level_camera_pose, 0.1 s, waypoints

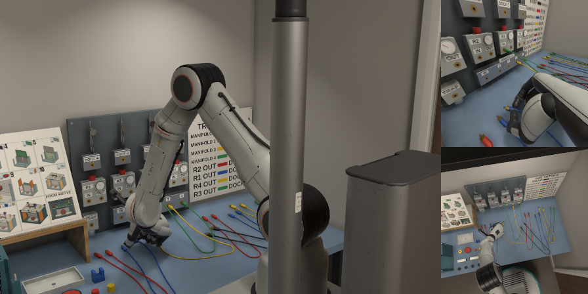R -288 667 1355, -49 82 30, 52 0 85, 0, tips 24 52 154, 26 78 157, 9 64 89, -14 61 80, -31 59 72. Base. Camera 689, 0 25 97, 100 1 0
R428667589451582530552500585000t500500500i500500500m500500500r500500500l500500500 B500500500

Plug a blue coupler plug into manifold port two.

R434657589450582529552501586000t501506498i501494497l501499500 B500501500
